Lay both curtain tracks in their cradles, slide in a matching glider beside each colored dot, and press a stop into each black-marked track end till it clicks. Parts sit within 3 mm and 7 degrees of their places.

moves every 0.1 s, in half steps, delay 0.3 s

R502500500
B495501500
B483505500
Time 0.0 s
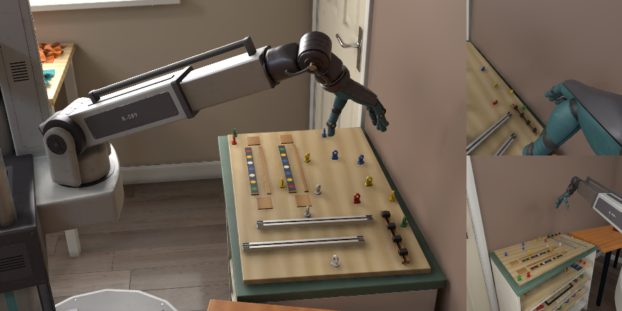C530 R562671580499600500596501529093t515490622i521603619m504605623r487605619l472601598e515630576

B468509500
B457511500
B452512500
B455512500
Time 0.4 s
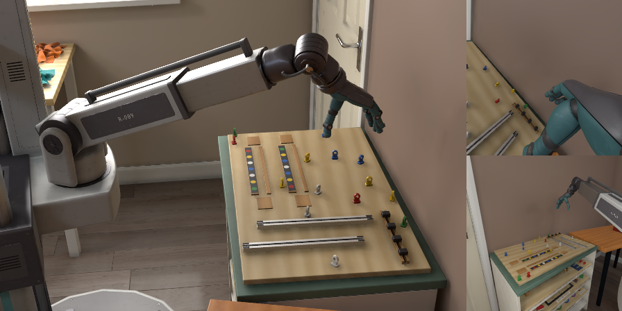C530 R558672579499600500596501529093t515490622i521603619m504605623r487605619l472601598e512630576

B464510500
B478506500
hold
hold
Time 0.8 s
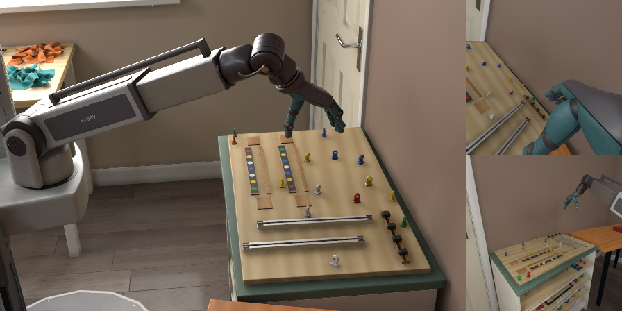C530 R536671579500600500596500529093t515490622i521603619m504605623r487605619l472601598e492630575

hold
R496498501
hold
hold
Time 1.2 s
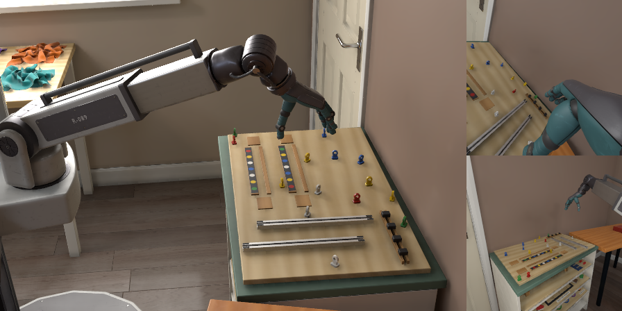C530 R534672579499600500596501529093t515490622i521603619m504605623r487605619l472601598e487630575

hold
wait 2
Ri501500500m501500500r500487503l500496502
Ri502500500r500461499l501477507
Ri502500500m502500500r502437478l506450499
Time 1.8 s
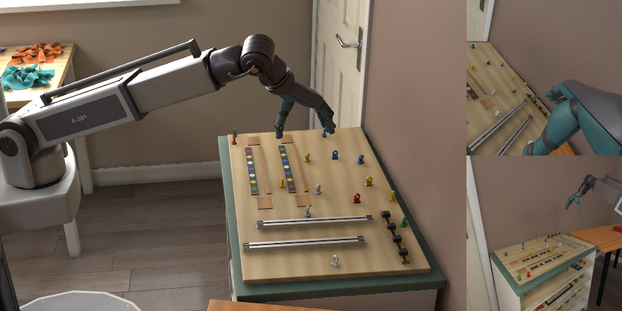C530 R533671579499600500596501529093t515490622i521603619m504605623r487605619l472601598e486630575

Rr503445462l509443479
Rr503468462l507459471
Rl504481475
Rl502495490
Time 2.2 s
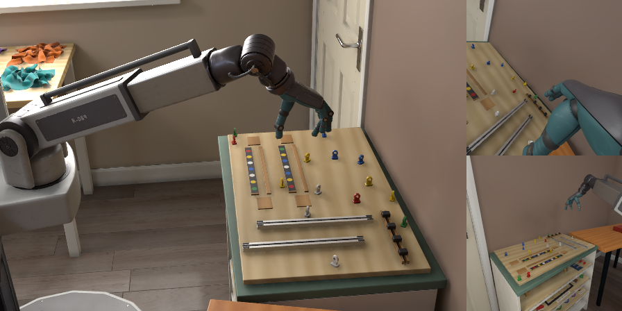C530 R533671579499600500596501529093t515490622i523603619m506605623r489551610l475563604e486630575

Rt500501500i500499500m500499500r501499496l503497492
R502504500500504500500t500505500i500496501m500496500
R502508500500508500500t500508500i500493502m500492500
R502516498500518500500t500510500i500492503m500490500l501500499
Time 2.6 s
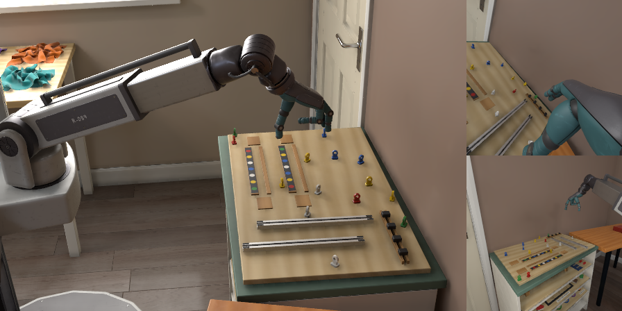C530 R533671579499600500596501529093t515490622i523603619m506605623r491532580l480534575e486630575

R501524496500528500500t500510500i500491503m500489500
R501532494500538500500t500511500i500491502m500489500
R501540492500548500500t500511500i500492501m500489500
R501546492500552500500t500509500i500491501m500489500
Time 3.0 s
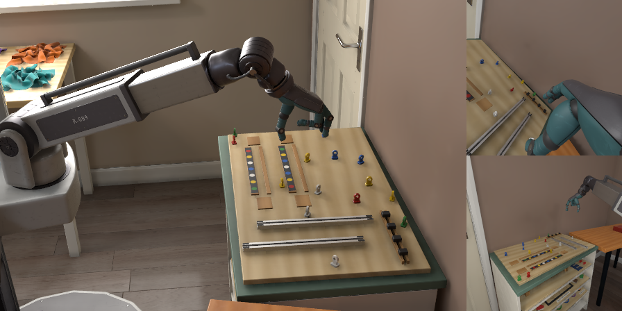C530 R533674578499600500598501519081t515500622i523595622m506596623r492532578l482532571e485632576

R503548490500554500500t500507500i500491500m500489500
R503550490498556500500t500505500i500490500m500489500
R503550490498556500500t500505500i500492500m500495500
R503548492500556498500t500506500i500492500m500495500
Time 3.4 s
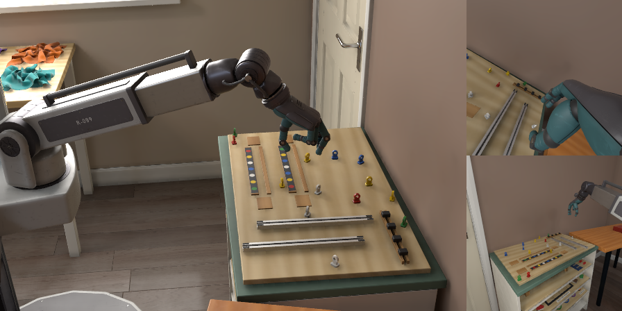C530 R533683576499600501598501483056t515512622i523584623m506582623r492532578l482532571e483639583

R503548490500556500500t500507500i500496500
R501550490498556500500t500500499i500495499m500497499
R501550490498556500500t501519494i499487497m500488496r500499497l501500498
R503552492500554500500t500501500i501500500m501500500r499500500l501500500
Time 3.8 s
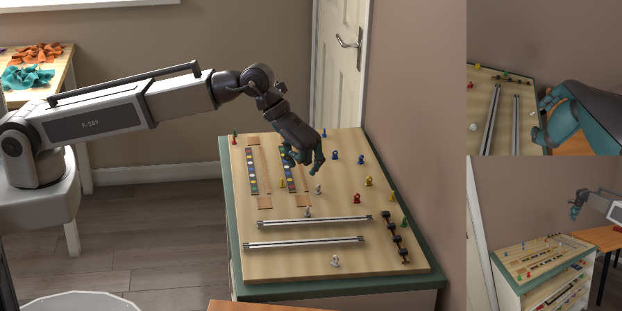C530 R533694574500600501582500443039t515519622i523573623m506573623r492532578l482532571e484649590

R503554492500552500500t500503500i500501500m500500501
R503558490500552502500t499494502i501506501m500506502l500500501
R503562492500550502500
R503566492500546500500
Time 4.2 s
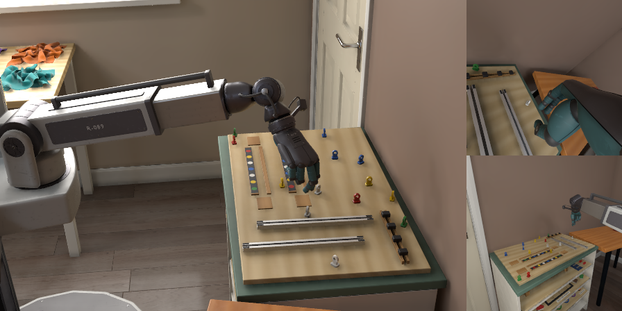C530 R533705571501600500551500414024t516528620i523567622m506567622r491531577l482532570e490658597

R501568494500540500500
R501564496500528502500
R502556498500514502500
R502542500500506500500
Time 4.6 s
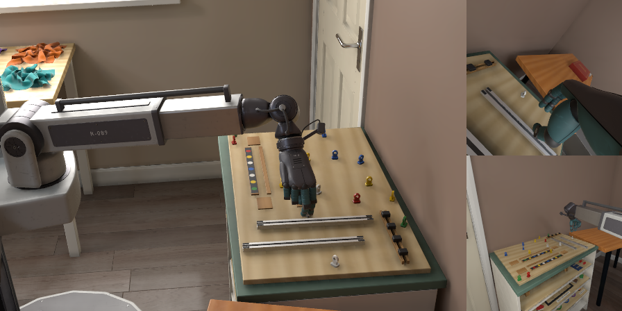C530 R533719569501600500517500401032t515524622i524571623m506571623r491532578l481532570e499669599

R500526500
R500512500
hold
hold
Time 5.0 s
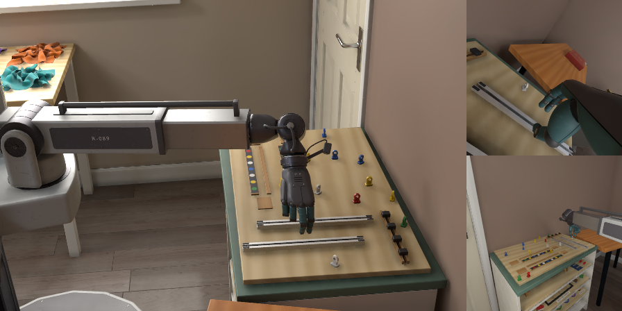C530 R533730569500600500506500400032t515524622i524571623m506571623r491532578l481532570e503680600

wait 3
R502508502
R502518502
R500528502
R500536502
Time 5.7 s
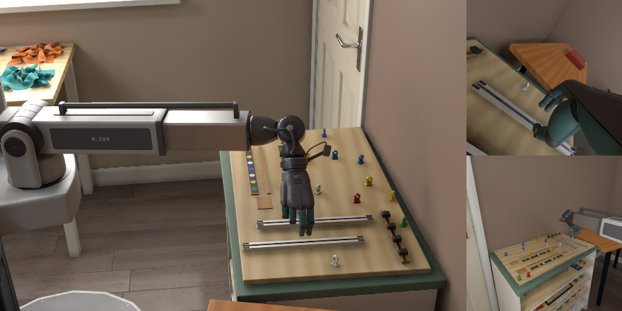C530 R533731569500600500506500400032t515524622i524571623m506571623r491532578l481532570e503681600

R500538502
R502536500t500502500m500498500
R502528500t500505500i500497500m500495500
R500520500m500495500
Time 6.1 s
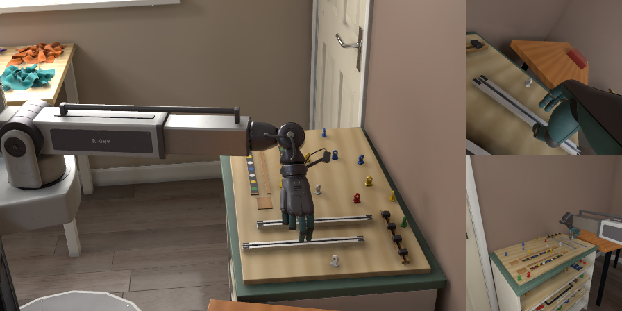C530 R533737569500600500506500400032t515524622i524571623m506571623r491532578l481532570e503686600

Rt500504500i500496500m500495500
R500502500t500503500i500497500m500495500
Rt500503500i500496500m500495500
R502502502t500503500i500496500m500495500
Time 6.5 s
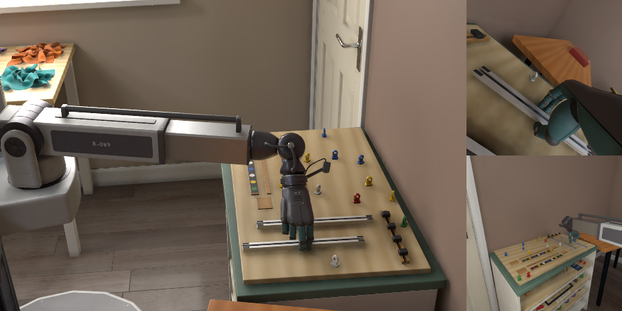C530 R533744569500600500506500400025t515528622i524569623m506567623r491532578l481532570e503691600

Rt500499500i500496500m500499500
Ri500496499
R502504502500500500500t500504499i499500500m500497499r500500499
Rt501510497i499499499m500494498r501499496l501500498
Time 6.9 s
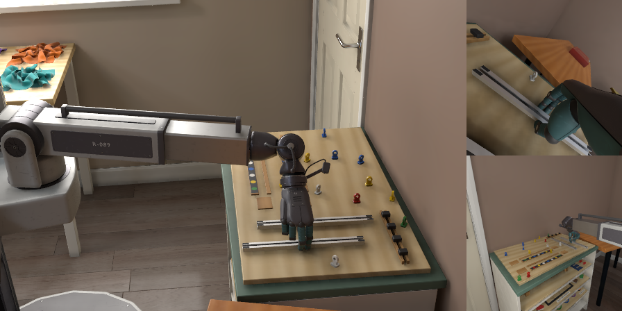C530 R533744569500600500506500400019t515530622i524564623m506564623r491532578l481532570e503691600

Rt501513496i499497499m500493497l502499496
Rt501511497m500494498r500499496
R500500500i500496499r500499496l502500496
R500494500r500499496l502500496
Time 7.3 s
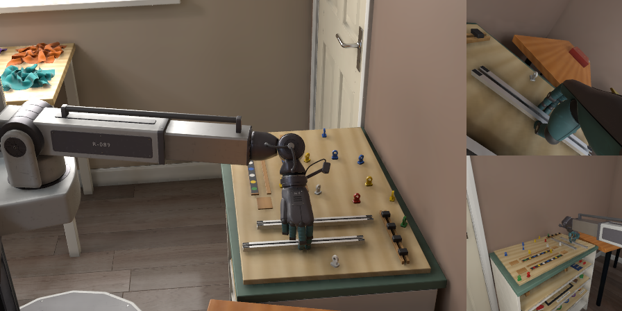C530 R533744569500600500506500400018t515530622i523563623m506563623r491531577l481532570e503692600

R502486500m499494498r500499496l501500496
R502472500r500499496l501499496
R500462502500498500500r500499496l501499496
R501460508500496500500r500499496
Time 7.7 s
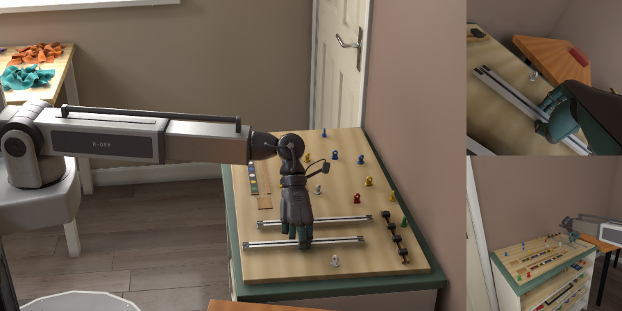C530 R533743569500600500506500400017t515531622i524563622m507563623r492530573l483531564e503691600

R502462514500494500500r500499496l500500498
R500466528500486502500r500500496
R502472544500478502500
R501478556502472502500r500500497l500501499
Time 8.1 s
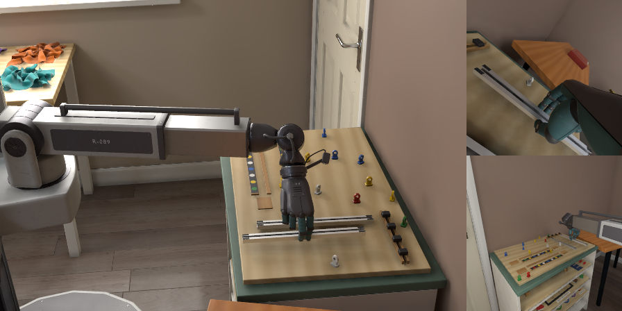C530 R533736570500600500508500400017t515531622i524563622m506563623r492529568l484530559e502685601

R502486564502468502500
R503492568502466500500
R503496570504466501500
R501498568504466501500
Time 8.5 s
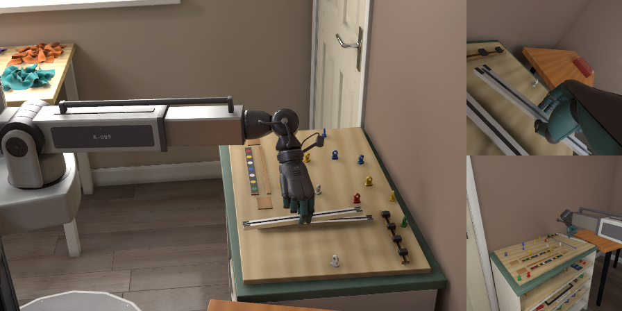C530 R533730579499600501523501403017t515531622i524563622m506563623r492529565l483530557e499679607

R503498570502464502500
R503500568502464502500
R503500570502466502500
R501500568502466502500
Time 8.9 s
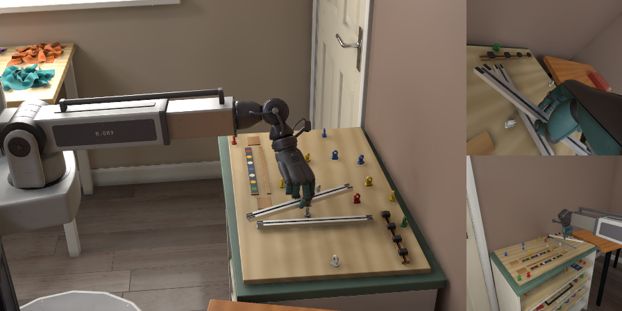C530 R533729594498600502548503412017t515531622i524563622m506563623r492528564l483531557e493678616

R501500568502466502500
R503500568502466502500
R503500570502464504500
R503500568502464504500
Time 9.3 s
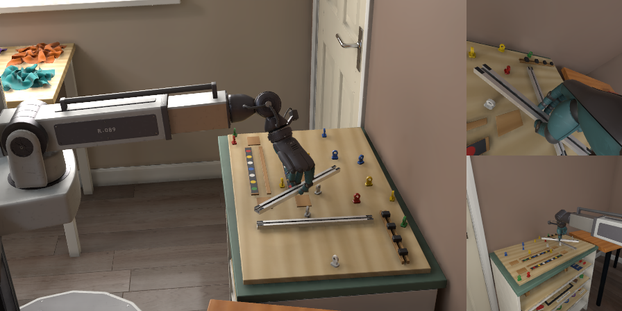C530 R534729610495600502570505428017t515531622i524563622m506563623r492528564l483531557e489678625

R503500568502466502500
R503500568502466502500
R503500570500466502500
R503500570500466502500
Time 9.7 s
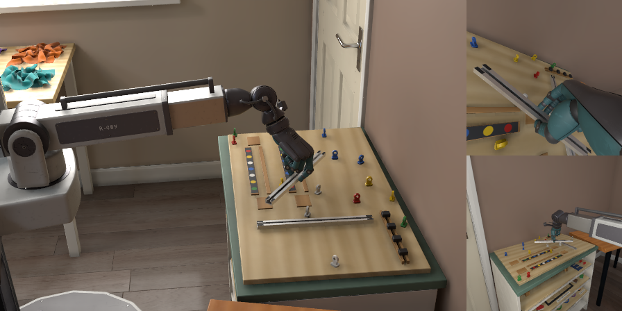C530 R534729625493600501586507450017t515531622i524563622m506563623r492528564l483531557e487677633

R503500568502466504500
R502502566502466504500
R503506568500466502500
R502510560500470502500
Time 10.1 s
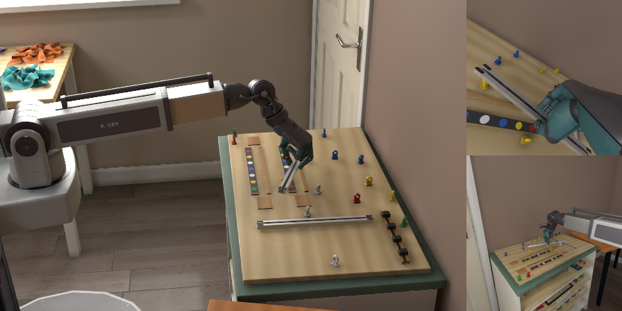C530 R534729641491600499596508474017t515531622i524563622m506563623r492528564l483531557e487677641

R500512550500474502500
R503516536500480502500
R503520524502488502500
R502524512
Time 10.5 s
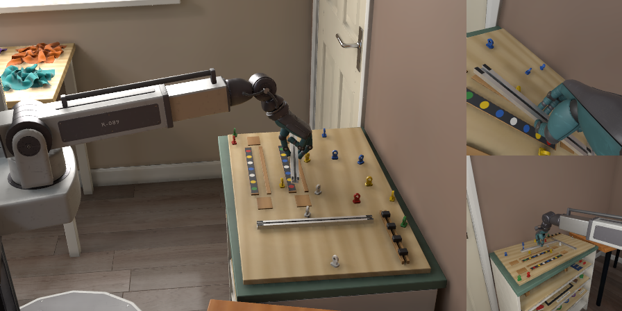C530 R534730656489599497599511499017t515531622i524563622m506563623r492528564l483531557e488678648

R500528502500498500500
R500524498
R500516498
R502508500
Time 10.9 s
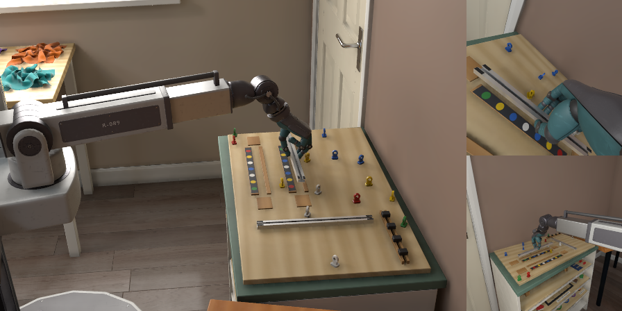C530 R535735662488599496599512509017t515531622i524563622m506563623r492528564l483531557e489681651

R502502500
hold
hold
hold
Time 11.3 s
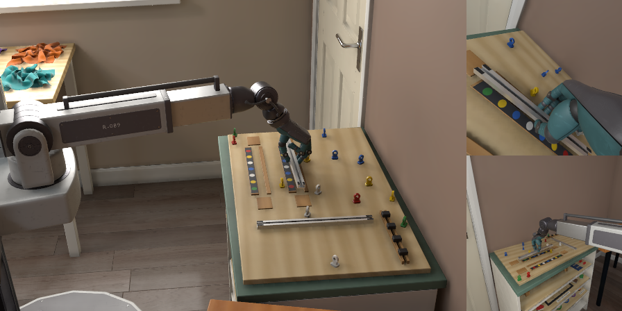C530 R535739661489599495599512510017t515531622i524563622m506563623r492528564l483531557e489685651

hold
hold
R502504498498500500500
R502508498494498501500
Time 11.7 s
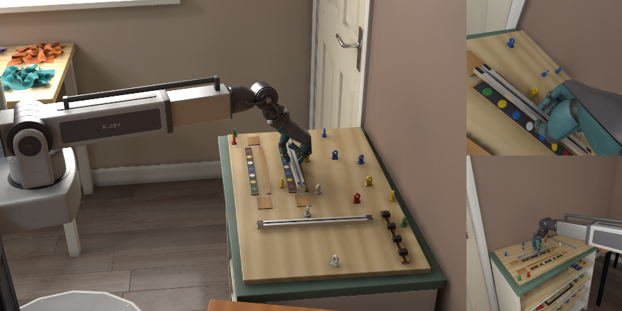C530 R535739661489599495599512510017t515531622i524563622m506563623r492528564l483531557e489685651

R504510499492496503500
R504510499492498503500
R504506498494504501500
R504502498498508500500
R504500499500508500500
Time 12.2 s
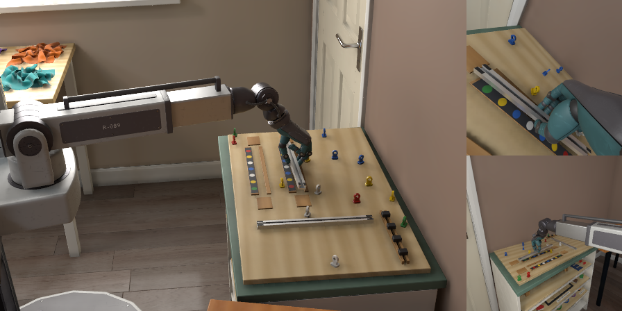C530 R535740661488599492599513511017t515531622i524563622m506563623r492528564l483531557e490686652

R502500502500506498500
R500502500499502494500
R498502500499498490500
R496500502501496490500
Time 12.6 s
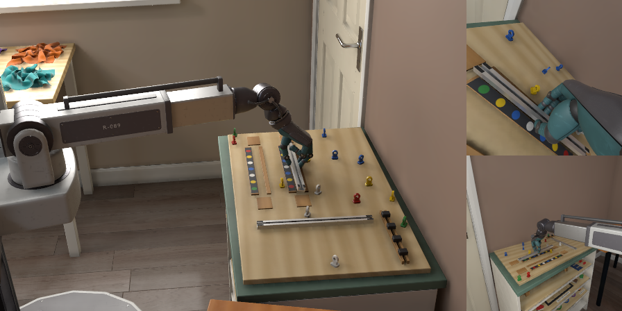C530 R535741661487599490599514506017t515531622i524563622m506563623r492528564l483531557e491686654

R496500502501496490500
R499502504501498492500
R499502506503498494500
R501504504503498496500
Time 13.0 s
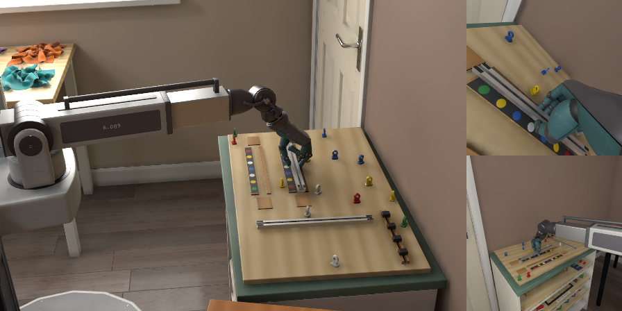C530 R535742661493599490599508507017t515531622i524563622m506563623r492528564l483531557e487688654

R500504500
R500502500502500500500
hold
hold
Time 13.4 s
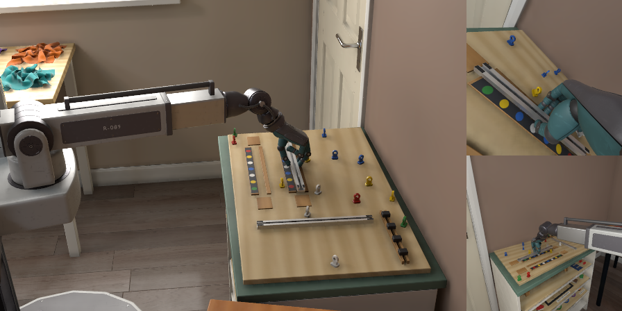C530 R535742662498600491600502508017t515531622i524563622m506563623r492528564l483531557e485690654

Rt500505499i500498500m500497499
Rt500501500i500501500m500501500r500500501
Rt500499500r500500501
Rr500500499
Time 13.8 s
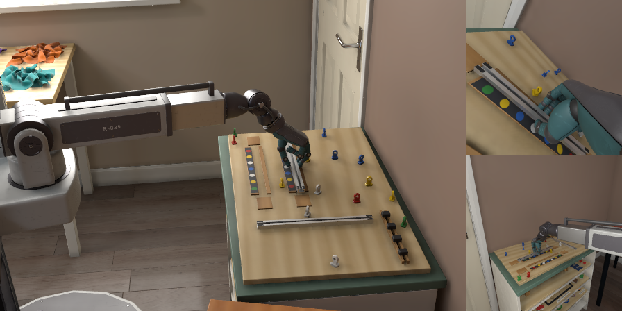C530 R535742662499600492600502508017t515531622i524563622m506563623r492528564l483531557e484690653

Rt500499500i500501500m500501500r500500499
Rt500498500
Rt500495500i500505500m500505500r500500501
Ri500506500m500507499r499501506l499501504
Rl500500506
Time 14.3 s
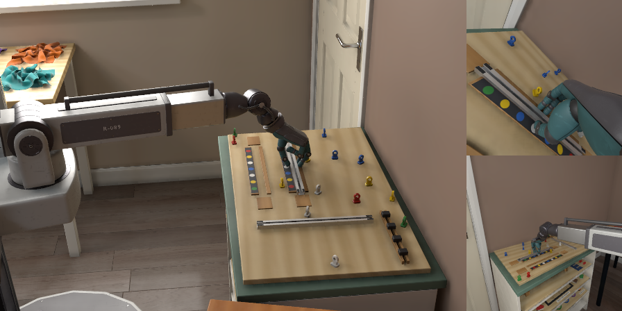C530 R535742663499600492600502508020t515530622i524565623m506565623r492528565l483531557e484690654

Ri500502500r499502509l500500510
R502496500r500502507l500501507
R502486500r500502505
R500472500m500499500r500501503l500501502
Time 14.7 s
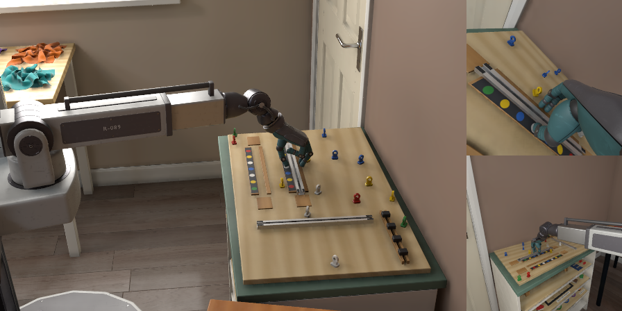C530 R535742663499600492600502508031t514525622i524571623m506571623r492529570l482531561e484690654

R500456500l500500504
R502452500
R502464498
R502480498t501499500
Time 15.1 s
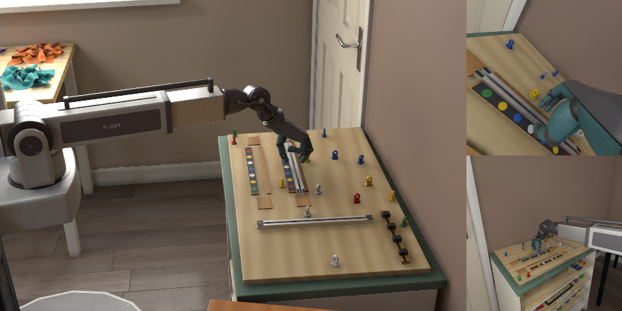C530 R535738663499600492600502508031t514525622i524571623m506571622r491531577l482532568e484687654

R500494500
hold
hold
hold
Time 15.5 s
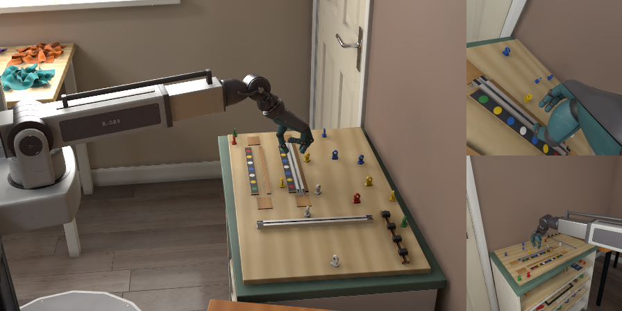C530 R535731663499600492600502508031t515524622i524571623m506571622r491531579l482532570e484680653

hold
R503500492500504500500
R505498479502512500500
R507498463502522500500
R510498448502534500500
R511498432502544500500
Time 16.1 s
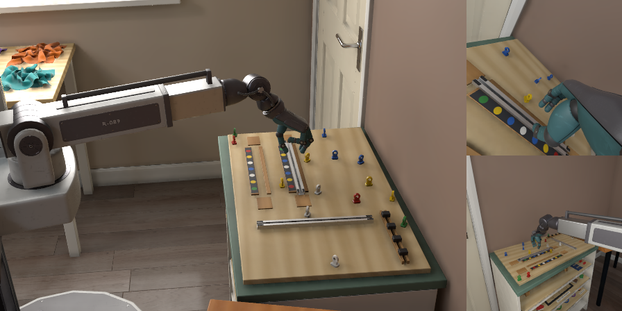C530 R535731662499600492600502507032t515524622i524571623m506571622r491531579l482532570e484680653

R512498420502550500500
R514498418502552498500
R513498416500554498500
R514500418500554500500
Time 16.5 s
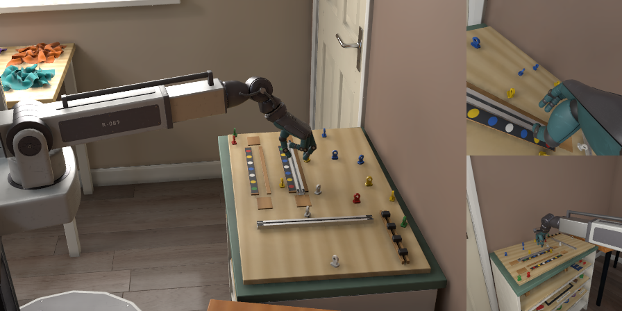C530 R537731651497600494598502483032t515524622i524571623m506571622r491531579l482532570e486680649

R515500415500552500500
R513500416500554498500
R513500416500554498500
R514502418500554498500
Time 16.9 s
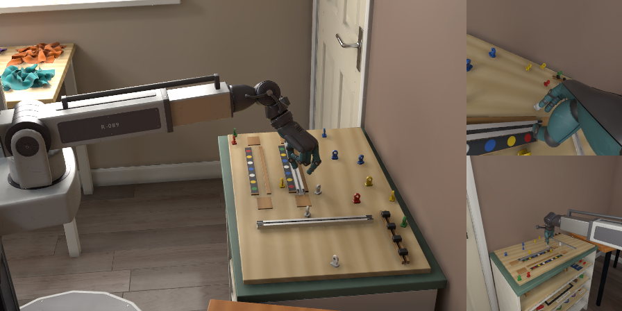C530 R539730633497600497584501445032t515524622i524571623m506571622r491531579l482532570e491680642

R514504418500554498500
R514508418500554498500
R514512420500550498500
R511514428500544498500
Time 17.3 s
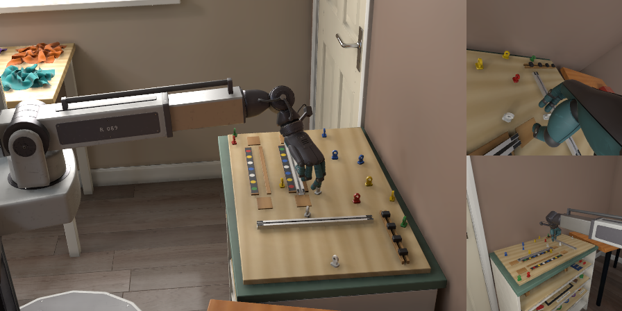C530 R542730615498600499555501416032t515524622i524571623m506571622r491531579l482532570e500680633

R509514442500538498500
R507510461500526500500
R505506477498514500500
R502502488498508500500
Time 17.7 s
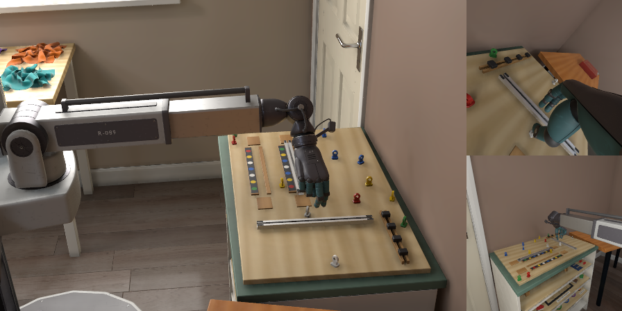C530 R545733597500600500519501402032t515524622i524571623m506571622r491531579l482532570e511682623

hold
hold
hold
hold
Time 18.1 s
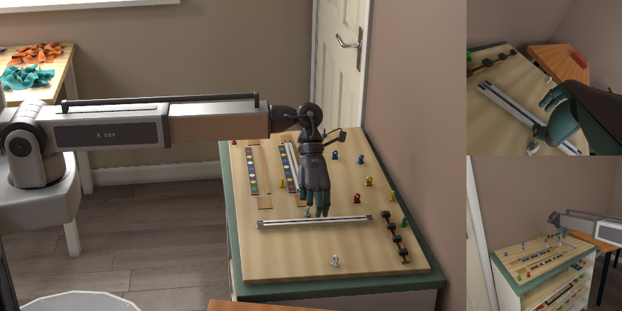C530 R546734591500600500505500400032t515524622i524571623m506571622r491531579l482532570e515683619

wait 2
R500510502
R498522502
R498532502500498500500
R498538502t500502500i500501500m500499500
R498534502t500505500i500498500m500496500
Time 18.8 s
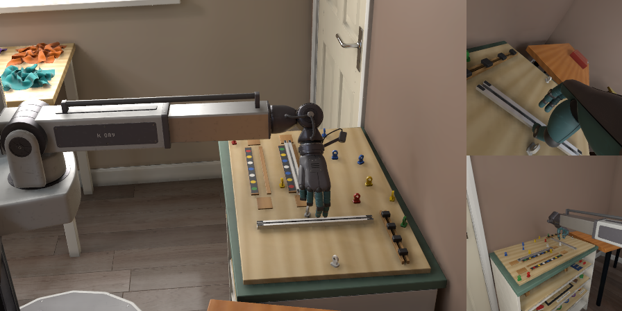C530 R546735591500600500505500400032t515524622i524571623m506571622r491531579l482532570e516684619

R500524500
R502514500t500504500m500496500
Rt500504500i500498500m500496500
R500502500i500498500m500496500
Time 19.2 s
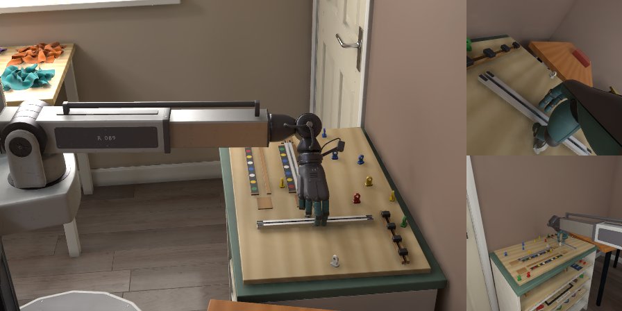C530 R545742592500600500506500400029t515526622i524571623m506569622r491531579l482532570e515690619

Rt500504500i500498500m500496500
Rt500505500i500498500m500496500
Rt499500500i500498500m500501500
Ri500498501
